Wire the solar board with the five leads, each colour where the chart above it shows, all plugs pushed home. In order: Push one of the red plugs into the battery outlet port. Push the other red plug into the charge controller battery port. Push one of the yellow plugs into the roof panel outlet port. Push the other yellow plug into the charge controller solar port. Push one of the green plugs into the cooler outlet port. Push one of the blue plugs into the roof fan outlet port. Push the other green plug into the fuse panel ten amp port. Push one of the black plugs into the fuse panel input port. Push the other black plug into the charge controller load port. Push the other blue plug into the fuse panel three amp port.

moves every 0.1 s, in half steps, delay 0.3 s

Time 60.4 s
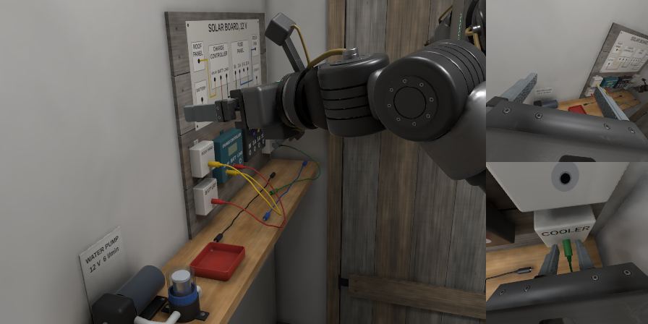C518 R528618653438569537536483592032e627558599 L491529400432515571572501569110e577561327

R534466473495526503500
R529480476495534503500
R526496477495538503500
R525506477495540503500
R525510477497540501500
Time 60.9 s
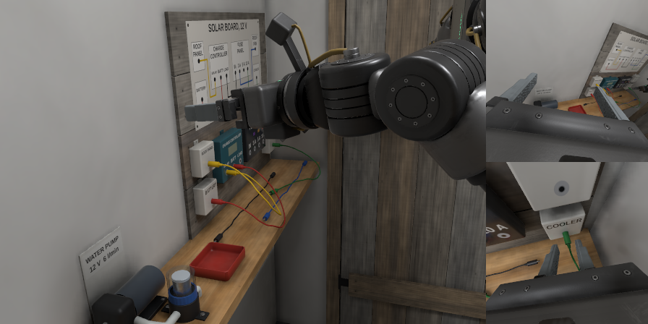C518 R536609648442569543547486587032e638557601 L491529399432515571572501569110e577561327

R525512477497538501500
R524514478497540501500
R522518478497540503500
R521520480499540504497
R523524482499538504500
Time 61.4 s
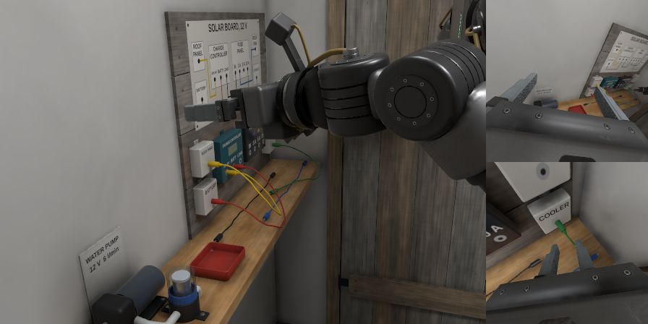C518 R542611642457570557573489568032e640563598 L491529399432515571572501569110e577561327

R524524485501538503500
R521526486501540503500
R520528490501540504500
R519530494501540504500
R522534497503538505500
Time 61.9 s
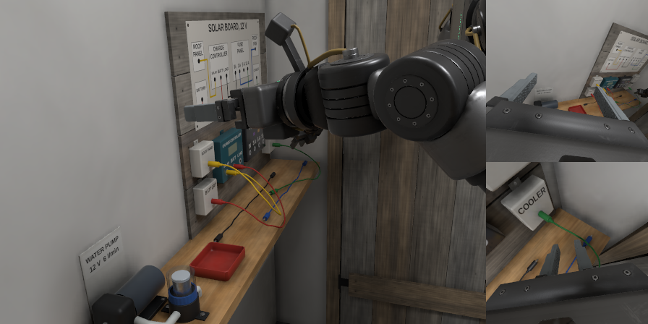C518 R548616637476569568591492541029e638568593 L491529399432515571572501569110e577561327

R520534502503538505500
R518534508503536505500
R514534515503532505500
R513530519503526505500
R509524518501518504500
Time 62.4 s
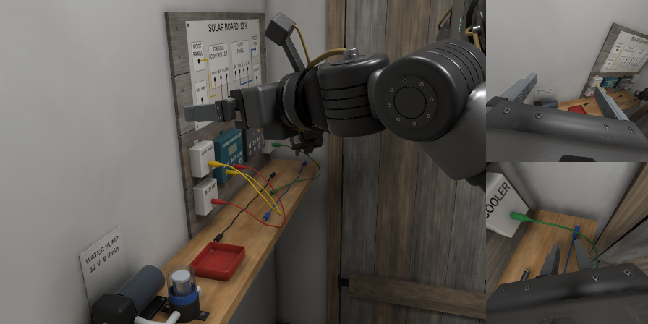C518 R553624637496568573600496509029e631570591 L491529399432515571572501569110e577561327

R506514515501512503500
hold
R499502502
hold
R500502500
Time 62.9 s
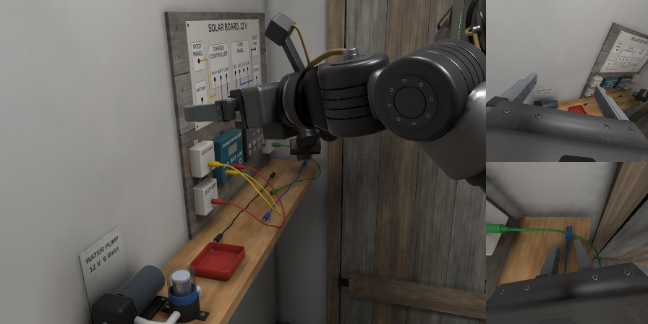C518 R555630641507567574600500491029e625571588 L491529399432515571572501569110e577561327

hold
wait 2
R499512502496504501497
R497524501493506502500
R494530504491508501500
R497524509491508501500
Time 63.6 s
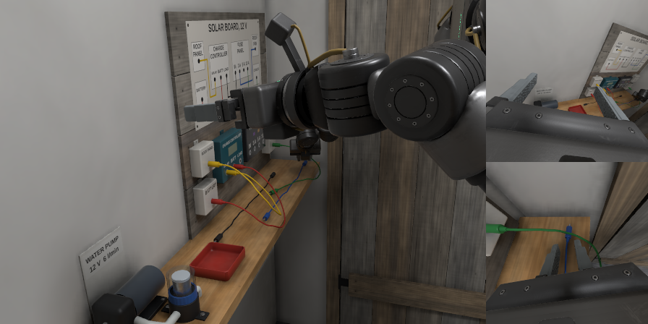C518 R555630641507567574600500491029e624571588 L491529399432515571572501569110e577561327

R499518516491508501500
R503514522493508502500
R506508532495506503500
R510504539496504501500
R513502538
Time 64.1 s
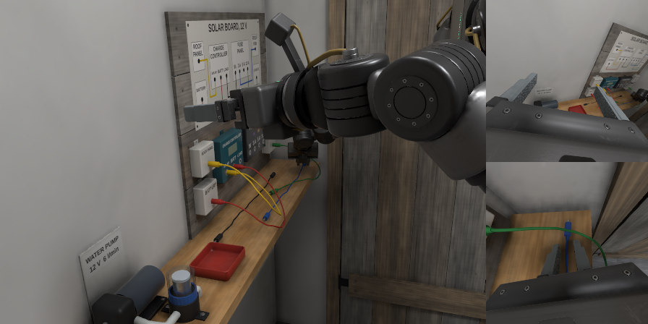C518 R554636643511572569599500485026e620572585 L491529399432515571572501569110e577561327

R511502531
R510500522
R506500515
R504504508
R501508504
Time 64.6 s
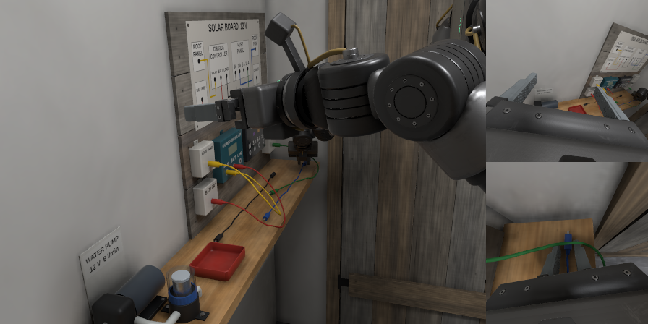C518 R556637651512574566598500482026e617571585 L491529399432515571572501569110e577561327

R500510500
R500508500
hold
hold
hold
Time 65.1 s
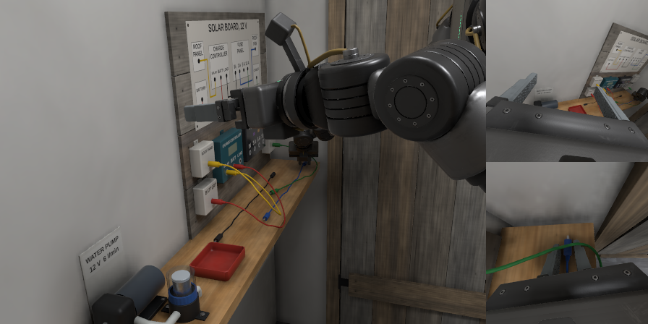C518 R557639653512574566598500482026e616570585 L491529399432515571572501569110e577561327

R500502500500500500475
hold
hold
hold
hold
hold
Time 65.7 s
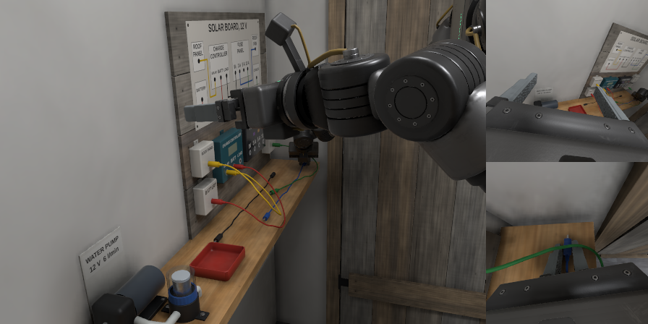C518 R557639653512574566598500482014e616570585 L491529399432515571572501569110e577561327

hold
hold
R494500487
R487498468
R476494444
R471488427
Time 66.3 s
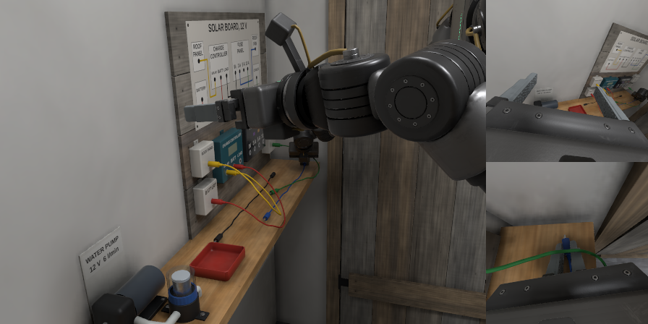C518 R557639653512574566598500482014e616570585 L491529399432515571572501569110e577561327

R472486425
R476478437
R487450464500498500500
R494418487500494500500
R502396507501490498500
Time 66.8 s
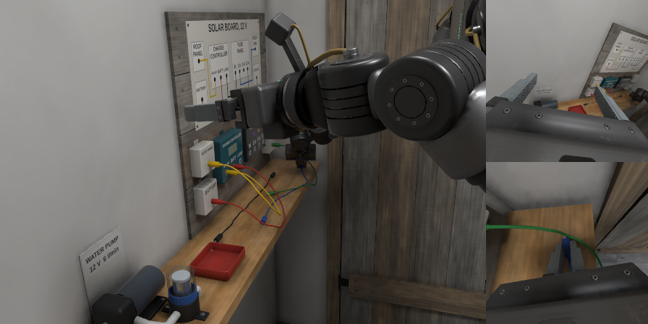C518 R552637640512574566598500482014e617573583 L491529399432515571572501569110e577561327

R506386515501488498500
R506382521501486498500
R503382522503484499500 L500500500
R504384525503484499500
R504384527503482497500
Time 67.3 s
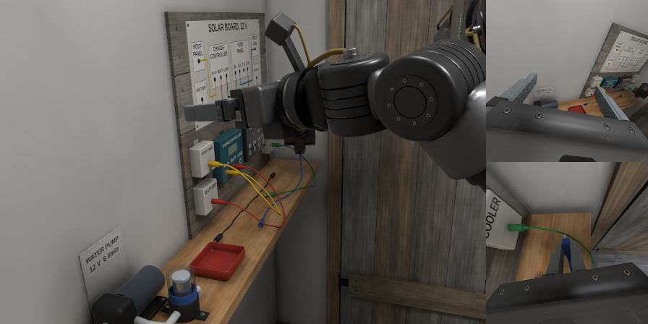C518 R550618636508574567599500488014e622572586 L491529400432515571572501569110e577561327

R503384528501482496500e501488511
R503384528503480497500
R503386528503478499500
R503386528503476499500
R501388530503474497500
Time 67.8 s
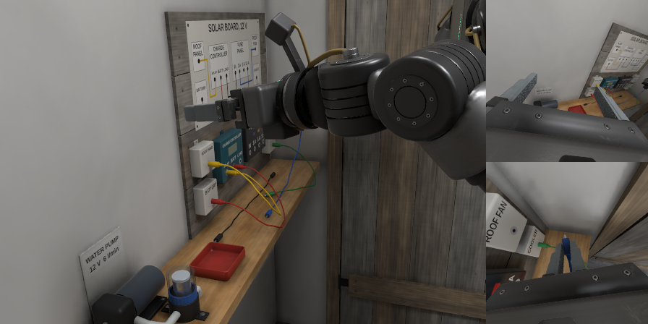C518 R551590642500573569600498503014e625570589 L491529400432515571572501569110e577561327

R498390531503470497500
R496404530504464495500
R494424525504462495500
R491452520506460496500
R489480515503462497500
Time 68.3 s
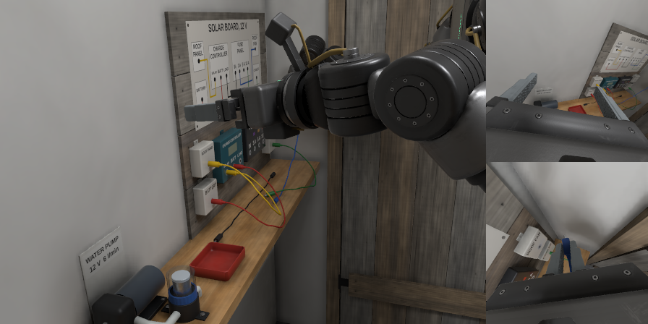C518 R552562649486572568597496524014e619567589 L491529400432515571572501569110e577561327

R484514510503460497500
R482538504504460495500
R478566497504460495500
R477584494504462495500e481522456
R473598491501462496500e496518473
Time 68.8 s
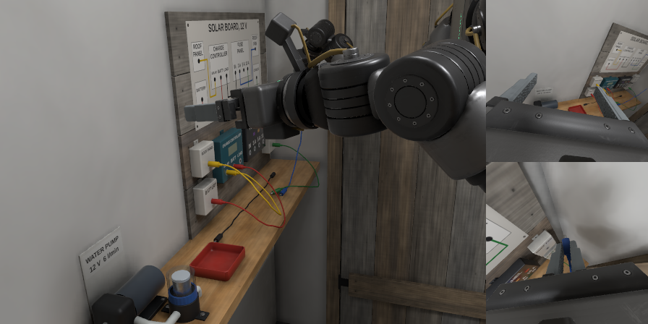C518 R549552653467571562584492554014e606568582 L491529400432515571572501569110e577561327

R472602489501462496500e519514494
R468604489501462496500e539510515
R465600491499462496500e558504536
R466580493499466497500e551492544
R470556496499472497500e537482542
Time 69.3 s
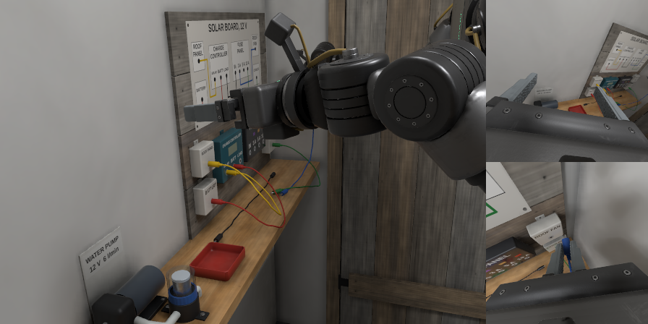C518 R543573652451571550561487578014e604573574 L491529399432515571572501569110e577561327

R479530501499480497500e521482532
R485512501501488498500e511482525
R491502501500494500500e509488518
R497500501e510492514
Re509494511
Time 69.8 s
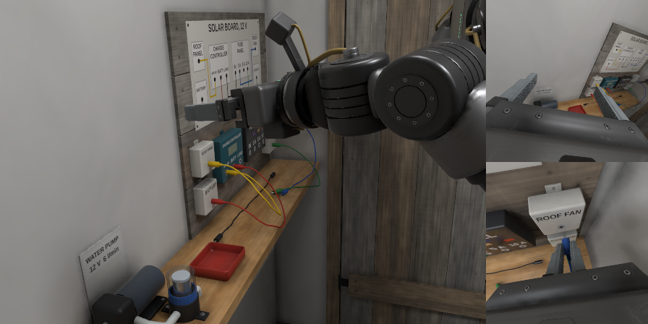C518 R535590651442573536539486591014e615572582 L491529400432515571572501569110e577561327

hold
R500500500
hold
hold
R494498500e503490509
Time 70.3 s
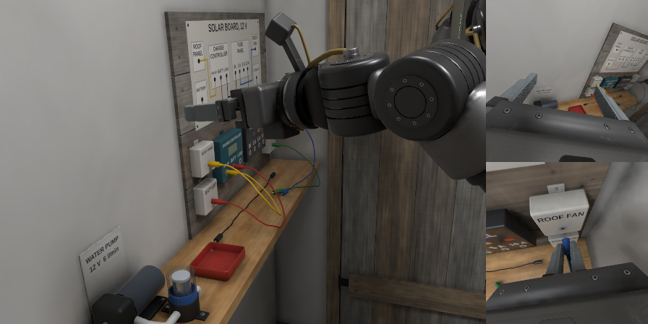C518 R534591651441573535537486592014e617570586 L491529400432515571572501569110e577561327

R487498502e501486515
R484498505e499482516
R483500507e497484516
R480498508e495482515
R479498508e493482515
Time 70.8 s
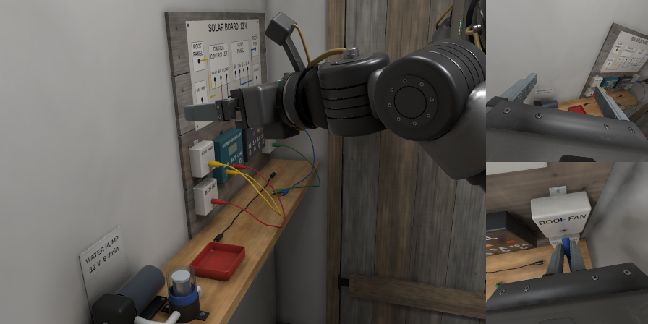C518 R533591651441573535537486592014e617569587 L491529400432515571572501569110e577561327

R476500509500500500500e491480514
R473500512e489478513
R475500513
R482500509
R490500505 L493502502
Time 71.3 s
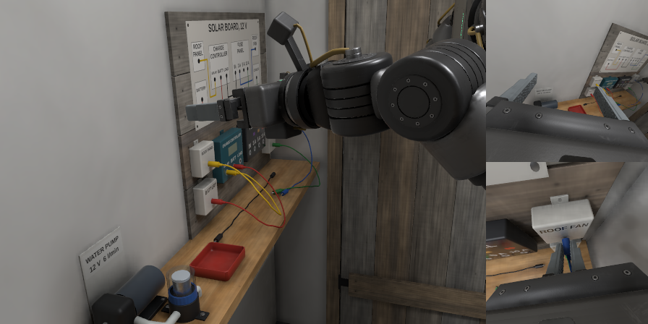C518 R530590652442574534536486592014e616564590 L492529399432514572572501569110e577561327

R496500501
R500500500
R505500497 L497502503
R505500497
hold
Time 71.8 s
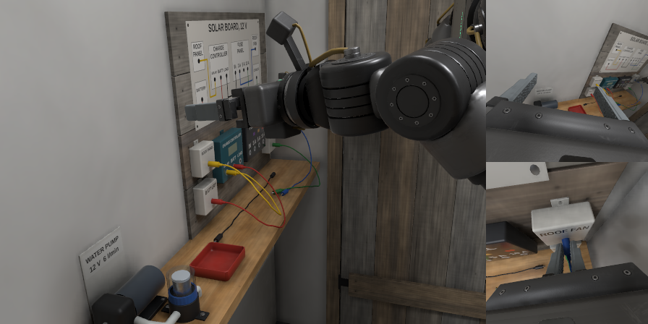C518 R529591653442574534537486592014e616563591 L491529399432515571572501569110e577561327

hold
R500498500500498500518
R497498501
hold
R498500499
L500500500
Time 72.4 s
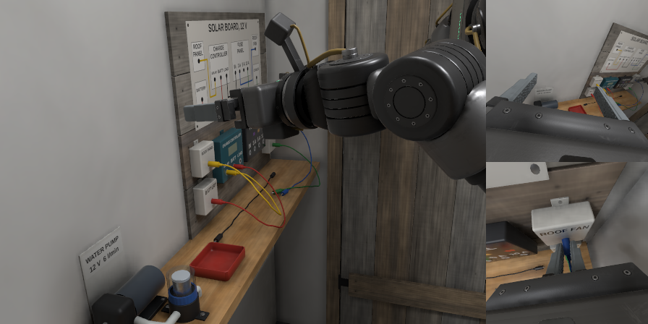C518 R529591653441573535537486592017e617564591 L491529400432515571572501569110e577561327

R503498497
R516482490
R527466483
R529462476504500499500
R523472468509496497500
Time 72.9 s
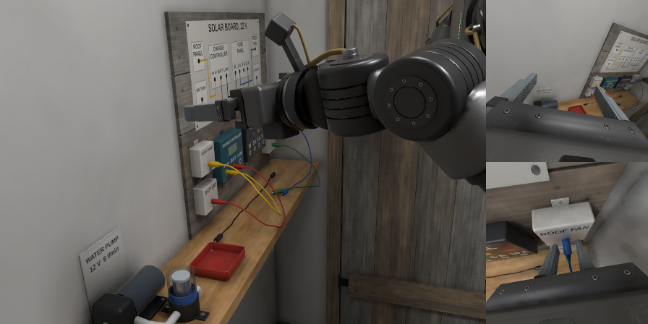C518 R529590652441573534536486592032e617564591 L491529400432515571572501569110e577561327

R516496444517490493500e514534475
R511518423522486490500e525548464
R506542405521482488500e533556456
R505554401516478489497e537550458
R504564400508476490500e533542458
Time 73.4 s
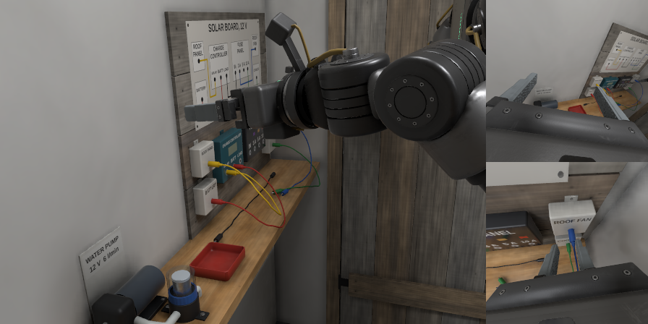C518 R535585644441572538532477592032e621568589 L491529400432515571572501569110e577561327

R501570401501474490496e527536463
R498574403495470490500e520530466
R498576405490468491500e514526469
R497574408485466493500e508520475
R493572411482466496497e509508490
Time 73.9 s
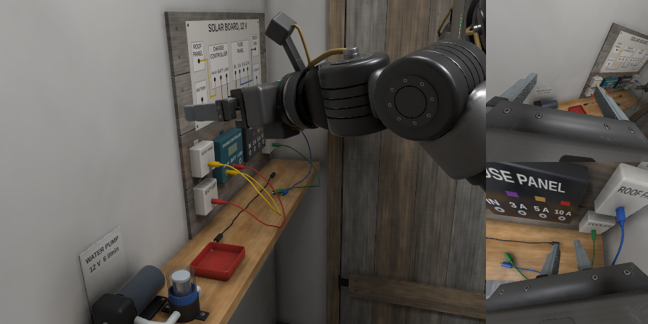C518 R535599620441574534512467594028e628579579 L491529400432515571572501569110e577561327

R493568420478466497500e515494513
R492562428477466499500e510486520
R492558436475466498500e502482526
R490554442475468500500e491482522
R486546453477472501500e484480522
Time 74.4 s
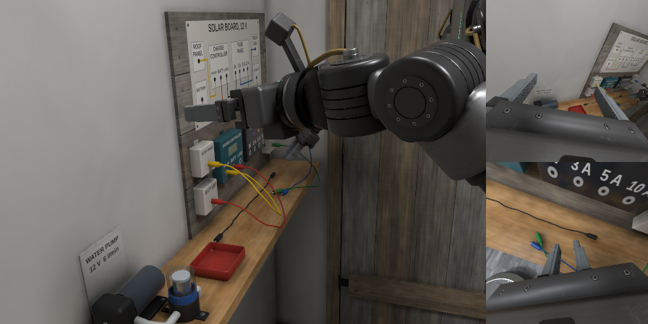C518 R534616598439579506483480596025e632583575 L491529399432515571572501569110e577561327

R487538464480476502497e480480521
R490526478485482501497
R494518485489488501497
R496508492
R499504497
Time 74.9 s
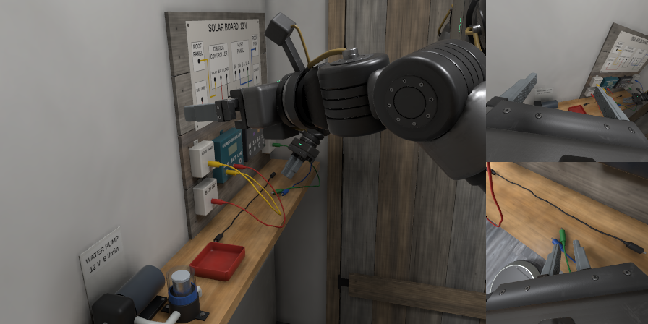C518 R531628586440577477461497592024e630579580 L491529400432515571572501569110e577561327

hold
R500500500500498500500
hold
hold
R499502497500510500515
R496504494500522500500
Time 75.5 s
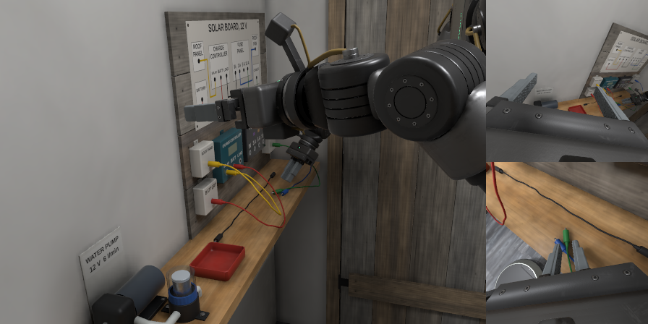C518 R530630585441576472457500590022e627578581 L491529400432515571572501569110e577561327

R494506487500530500500
R493504489499534502500
R493504489499538502500
R493504489499538502500
R493504489500538500500
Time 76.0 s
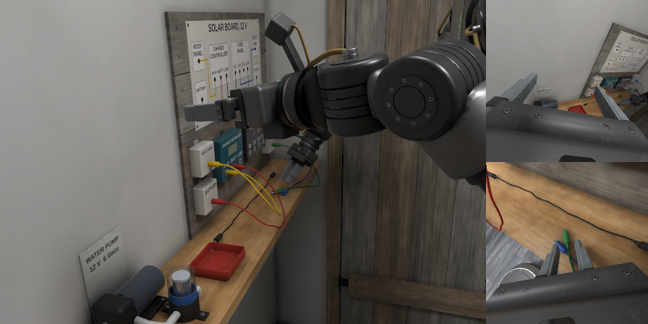C518 R529631584439576479467500594036e630581578 L491529400432515571572501569110e577561327

R492504491500538500500e513532447
R490508491502538501500e510530444
R488512492502536501500e506526445
R482520496502532501500
R479528499499528502500
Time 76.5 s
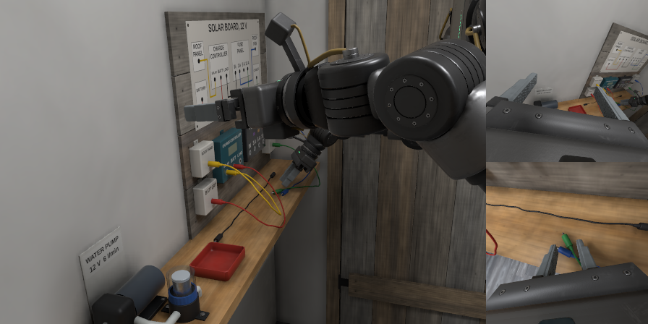C518 R528632581435576498498500600037e635588567 L491529400432515571572501569110e577561327

R480530504499520502500
R484526505502510501500
R489518507502504501500
R494512504
hold
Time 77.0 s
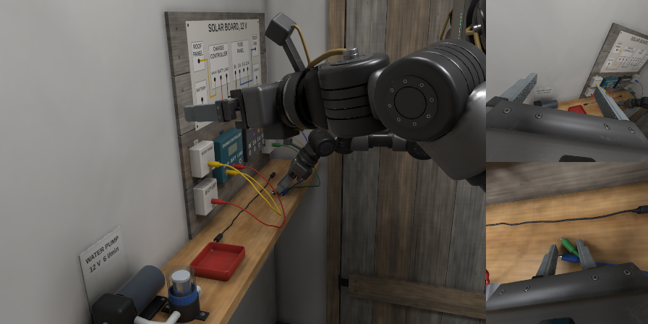C518 R524637580436575515523501597037e634592557 L491529399432515571572501569110e577561327

hold
hold
hold
R500502500500500500463
hold
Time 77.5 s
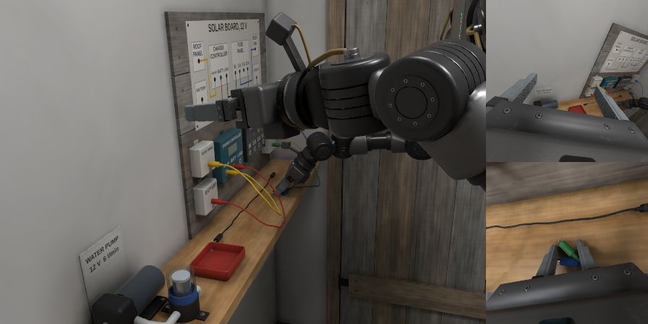C518 R522639581436575517525500597037e632592557 L491529399432515571572501569110e577561327

hold
hold
hold
hold
hold
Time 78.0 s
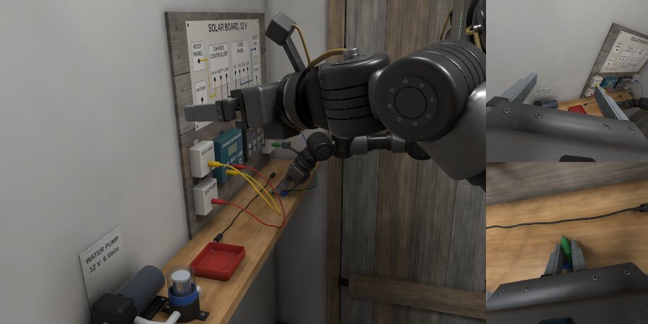C518 R522639581436575517525500597014e633592557 L491529399432515571572501569110e577561327

hold
R506490502
R511476506
R518454514501502498500e511500506
R525438527501504498500e510498509
R529426547500506500500e504494518
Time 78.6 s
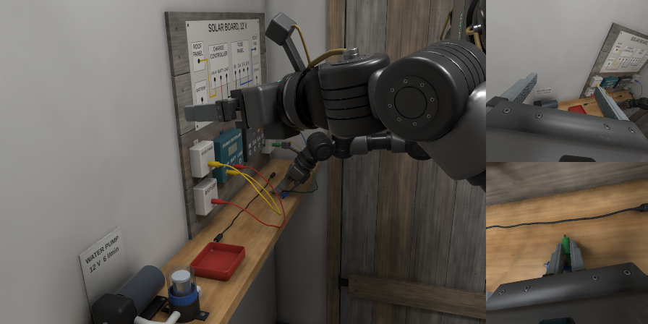C518 R523639581436575516525500597014e633592557 L491529399432515571572501569110e577561327

R527424566500506500500e497486528
R523426583500506500500e484480537
R516430592501508498500e473474544
R510438596501508498500e469470551
R503442600503508499500e465464554
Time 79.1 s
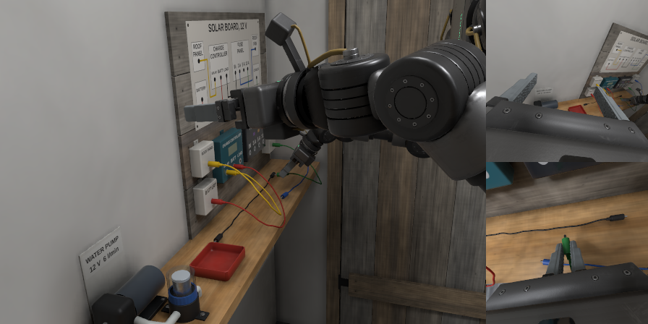C518 R528624589437575519528499596014e635591561 L491529399432515571572501569110e577561327

R491452598503508499500e463460553
R482460593e460458550
R476476572500506500500
R473488550500504500500
R476498528
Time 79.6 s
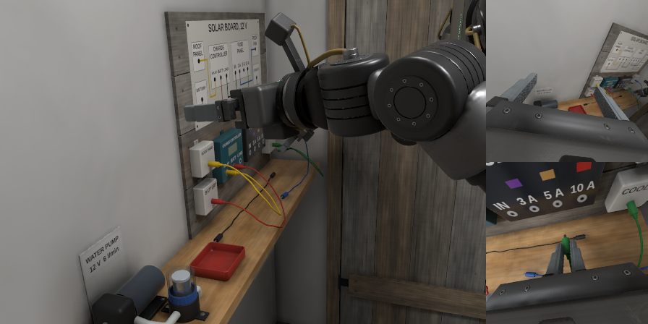C518 R530610612439575524534498594014e628584573 L491529400432515571572501569110e577561327

R482500515
hold
R497500501
hold
hold
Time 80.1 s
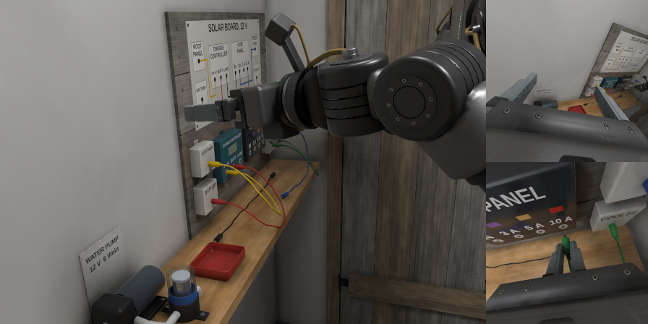C518 R525607624440576525536498593014e621577579 L491529400432515571572501569110e577561327

R500500500
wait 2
R493500502
R486500504
R481500506
R481500506
R481500506
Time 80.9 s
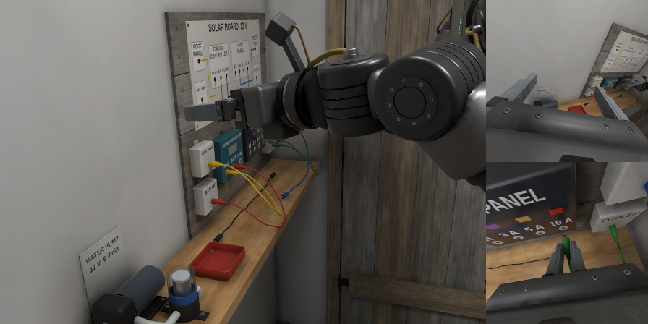C518 R524607624439575526537498593014e621577579 L491529400432515571572501569110e577561327

R480500508
R475500511
R473500512
R475500511501502503500
hold
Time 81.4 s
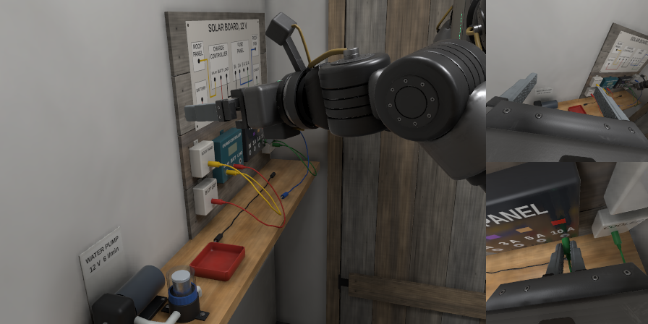C518 R520607626440576526537498593014e617575580 L491529399432515571572501569110e577561327

R488500504 L495502503
R495500503e504508493
R500500500e507510492
R504500499 L495502503
R505500497
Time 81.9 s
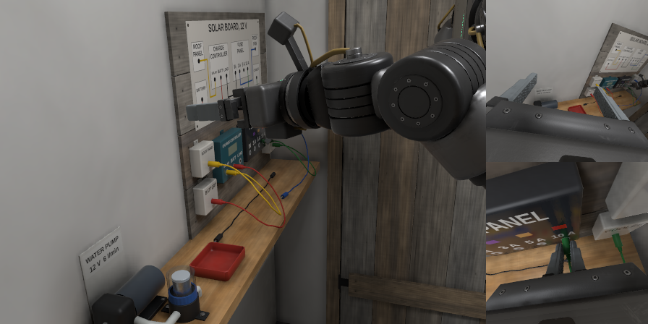C518 R519607626440576526537498593014e616574581 L492529399432515572572501569110e577561327

hold
hold
R498500499500498500518
R497500501
hold
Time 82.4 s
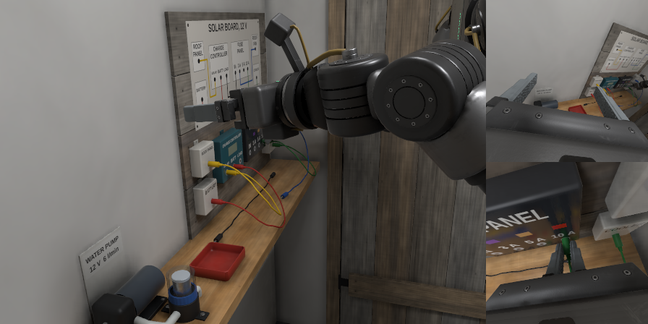C518 R519607626439575526537498593014e617575580 L491529400432515571572501569110e577561327

R500500500
hold
R503496497
R515482492
R528466486500502500500
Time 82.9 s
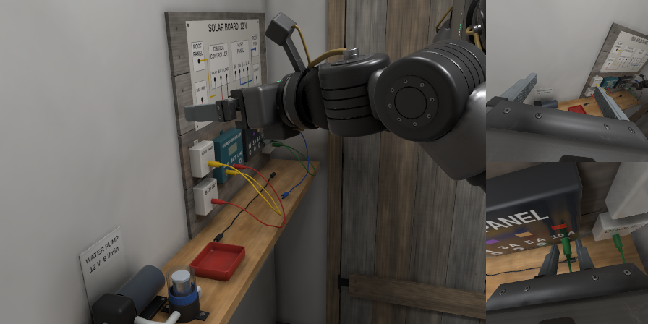C518 R518607626439575526537498593032e617575580 L491529399432515571572501569110e577561327

R533458482500510500500
R530462478500518500500
R521478473501528498500e502526467
R512496470503534499500e509528465
R503512465502540501500
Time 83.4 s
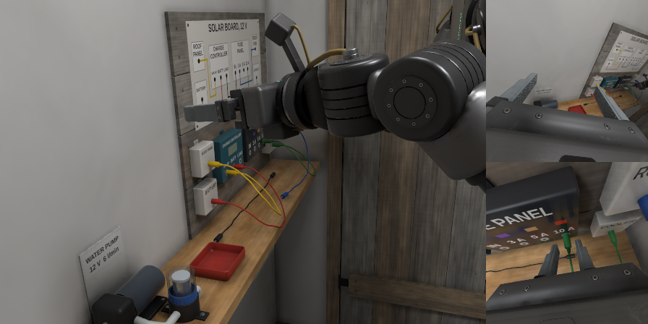C518 R523602624439575527539497592032e619576579 L491529400432515571572501569110e577561327

R501522465501540503503
R499532466503540503500
R498538468503540503500
R497544472503540503500
R496548475503538503500
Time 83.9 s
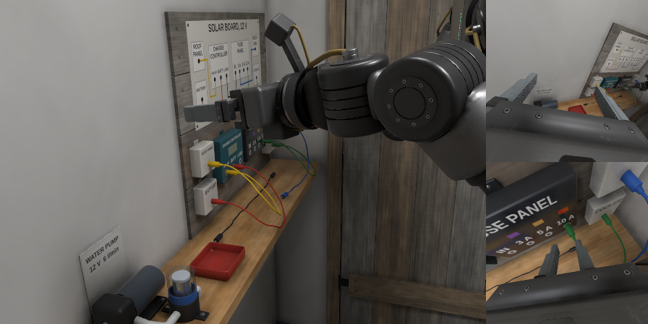C518 R525601617449574544563497578032e622581574 L491529399432515571572501569110e577561327

R496554480505538504500
R495558484505538504500
R494562492505540504500
R493564502504538506500
R496562513504532506500
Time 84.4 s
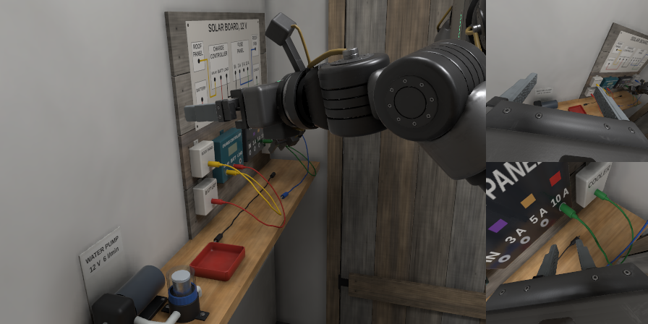C518 R525612610465571561585497553035e621574583 L491529400432515571572501569110e577561327

R497554522504526506500
R499540523503518503500
R501528521501512503500
R502514513
R500506506500504500500
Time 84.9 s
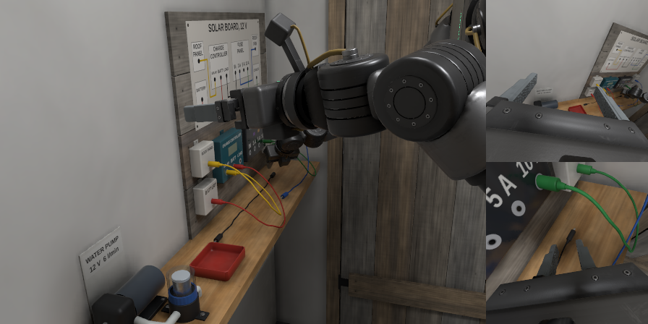C518 R523626612482567571597499526035e609571580 L491529400432515571572501569110e577561327

hold
R500500500500500500500
hold
hold
R500500500
